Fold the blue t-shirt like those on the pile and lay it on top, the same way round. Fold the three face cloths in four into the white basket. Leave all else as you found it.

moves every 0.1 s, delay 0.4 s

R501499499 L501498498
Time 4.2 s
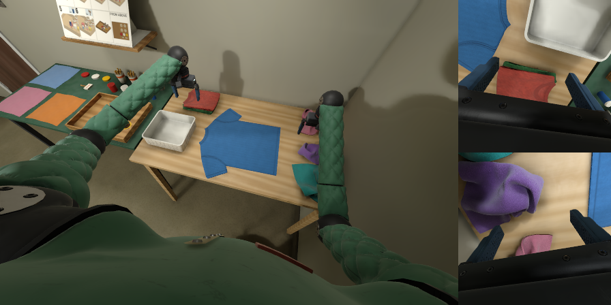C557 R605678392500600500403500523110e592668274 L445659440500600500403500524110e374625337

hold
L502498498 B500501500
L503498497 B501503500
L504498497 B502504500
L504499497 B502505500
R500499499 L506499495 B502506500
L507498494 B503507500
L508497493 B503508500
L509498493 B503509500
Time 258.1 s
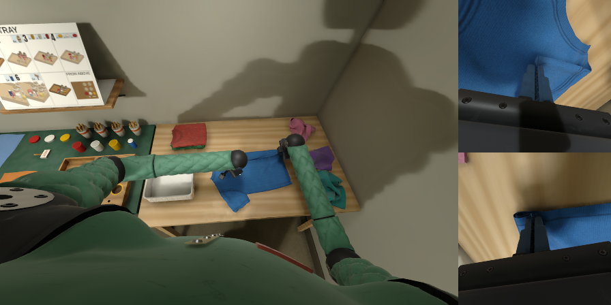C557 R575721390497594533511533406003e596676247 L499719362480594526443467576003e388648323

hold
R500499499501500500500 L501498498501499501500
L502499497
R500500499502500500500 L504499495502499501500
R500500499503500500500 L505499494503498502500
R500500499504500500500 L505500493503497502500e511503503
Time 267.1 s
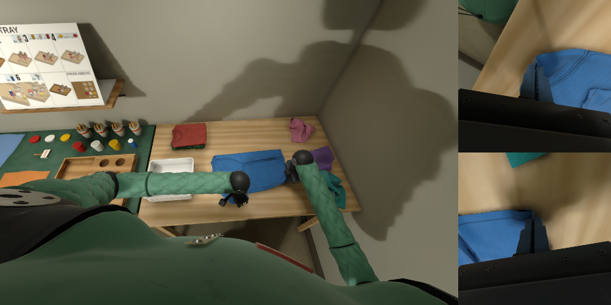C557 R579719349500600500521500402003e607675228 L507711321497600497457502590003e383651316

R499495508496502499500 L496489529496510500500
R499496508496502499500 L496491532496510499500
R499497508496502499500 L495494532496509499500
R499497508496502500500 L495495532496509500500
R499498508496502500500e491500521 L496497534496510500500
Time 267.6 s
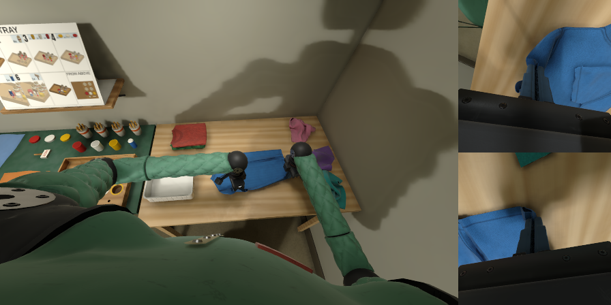C557 R578716353500600491517491402003e605675236 L506704335497599489474510596003e383644326

R500499509496502499500e490499521 L496499533497509499500
R499500508496502499500 L496501532497509499500
R499499508496502499500 L496503531496510499500
R499501507496502499500 L496505529496509500500
R499502507496502499500 L496507528496509500500
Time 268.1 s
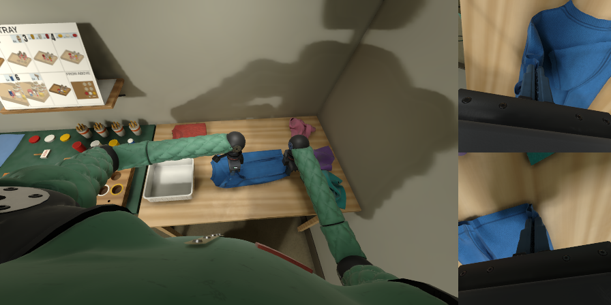C557 R578715358501599483513483402003e601675245 L503702353496598481492518598003e384637334

R500502507496502500500 L497509526497510499500
R500502506496502500500 L498510523497509499500
R500503504496502499500 L498511521496509500500
R500504504496502499500 L497513519496510500500
R500504504496502500500e499495518 L498514515497510499500
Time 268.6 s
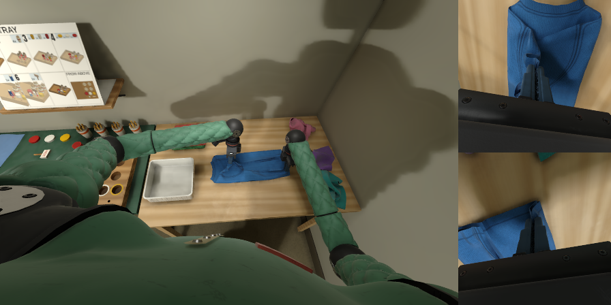C557 R577716363502597475509475404003e599674253 L501705370493596474509526596003e389633340

R500505503496502500500e504493518 L499514511497509499500
R500504502496502499500e506492517 L499514507496508500500
R500503500497502499500e506493515 L500513505497507500500
R500503499498501500500 L501510502498506500500
R501501499498501500500e503495511 L500506500499504500500
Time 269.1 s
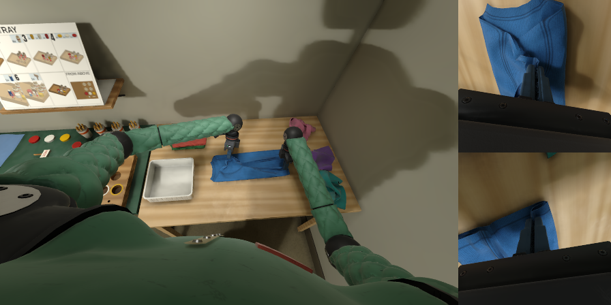C557 R577719366501595467505467406003e598672259 L500713381489594469527533590003e396633343

L500502499499502500500
hold
hold
hold
hold
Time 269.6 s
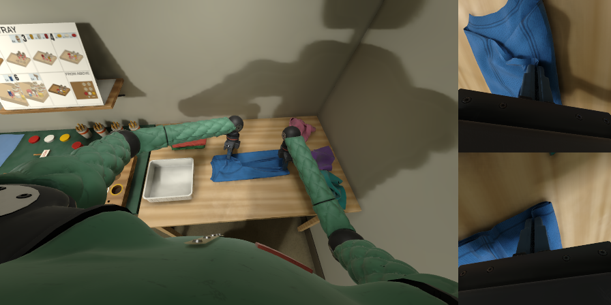C557 R577721366502593463502463407003e601670262 L499719383486593466536537585003e399634344

hold
R501500499
hold
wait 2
R500499499501500500500 L501499501499500500500
R500499499502499500500 L502499503498499500500
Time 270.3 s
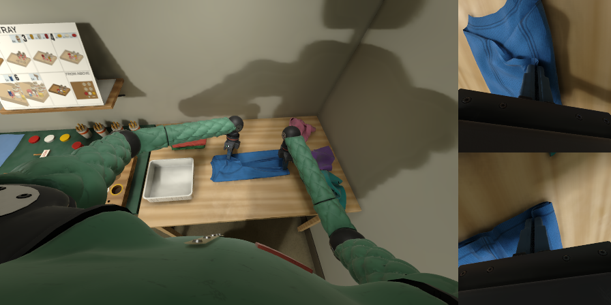C557 R577722366502593462502462407003e601670262 L499719383486593465536538585003e400634344

R501499499502499500500 L502499504498499501500
R501499499502499500500 L502499504498499501500
R500499499503499501500 L502499504498499501500
R500499500 L501499504499498501500
R500499500501500500500
R500499499 L500498500500500500500
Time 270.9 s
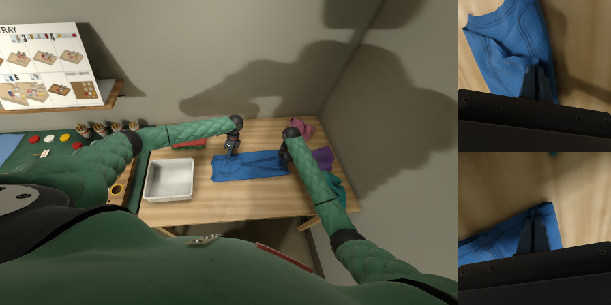C557 R577722366502594465503465406003e602670261 L500720385485591462535540584003e402634345

hold
hold
hold
hold
R500498497500500500510 L499498497500500500510
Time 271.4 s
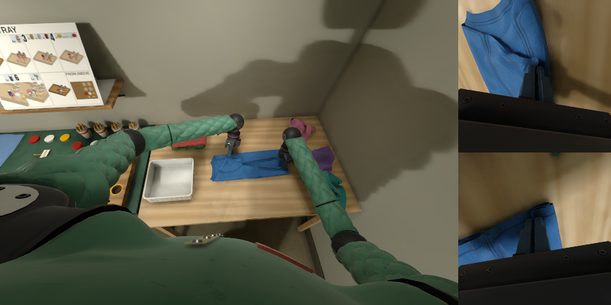C557 R577722366502595467504467406003e602670260 L500720386485591461533542584003e404634346

R500497495500500500519 L499497495500500500520
R500497494 L498496495
R500497494 L498496495
R500498498 L500497498
R500499502 L502498502
R500498506 L503497505
R499496508 L503495506
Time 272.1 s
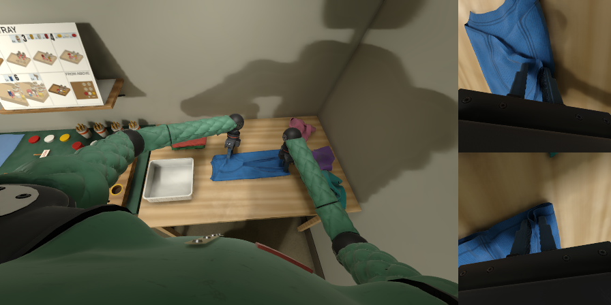C557 R577721365502594467504467406022e603671258 L500719385485591461533542584023e402634345

R499493509 L503492507
R499489508501501500503 L504489508500501500503
R500480505505505500500 L506481507503504499500e508490511
R502472501509510500505 L510474505505508498503
R503476498509513500500 L513477504505511497500
